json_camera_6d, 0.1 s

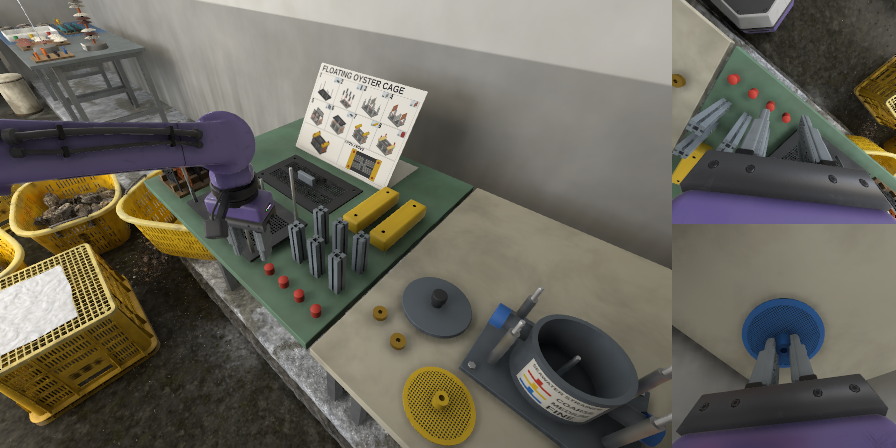R 814 272 489, 13 69 71, -39 -62 68, 19. L -152 45 549, 0 74 68, -97 -17 19, 40. Base. Camera 556, 0 -74 -68
{"right": {"position": [0.814, 0.272, 0.489], "rotation": [-0.910, 0.367, -0.192, -0.393, -0.621, 0.678], "gripper": 0.019}, "left": {"position": [-0.152, 0.045, 0.549], "rotation": [-0.252, 0.655, -0.712, -0.968, -0.171, 0.186], "gripper": 0.040}, "base": [0.000, 0.000, 0.000]}

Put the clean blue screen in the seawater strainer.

{"right": {"position": [0.814, 0.266, 0.483], "rotation": [-0.910, 0.367, -0.191, -0.393, -0.622, 0.677], "gripper": 0.001}, "left": {"position": [-0.152, 0.045, 0.549], "rotation": [-0.253, 0.655, -0.712, -0.968, -0.171, 0.186], "gripper": 0.040}, "base": [0.000, 0.000, 0.000]}
